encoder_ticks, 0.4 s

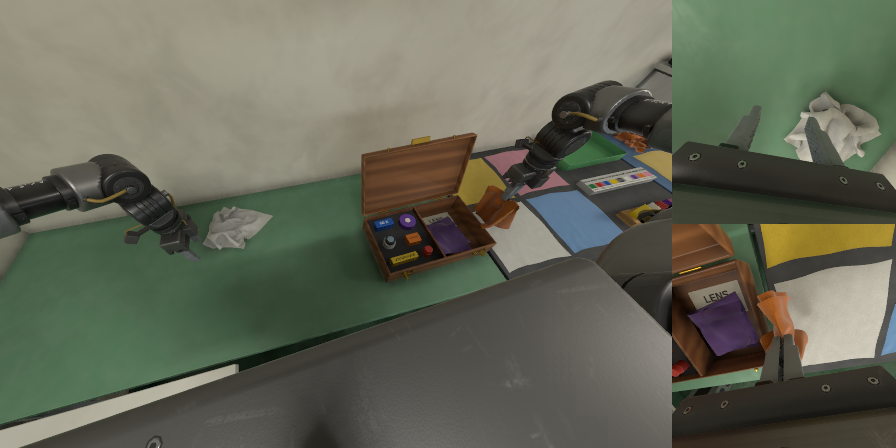R joints 110 74 -131 74 -70 11 -89, 412 -677 171, -1 0 -100, -1 -100 0, 3. L joints 88 34 -111 87 -67 -1 53, 550 290 106, 0 0 -100, 100 -1 0, 58. Torso joints 821. Base. Camera 119 -21 705, 54 -17 -83, -29 -96 0
3294,2892,556,2894,1251,2174,1032,3,3044,2434,786,3043,1281,2037,2650,58,821,0,0,2048

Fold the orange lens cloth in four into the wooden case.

3291,2889,555,2880,1253,2181,1022,5,3044,2434,786,3043,1281,2037,2650,58,821,0,0,2048
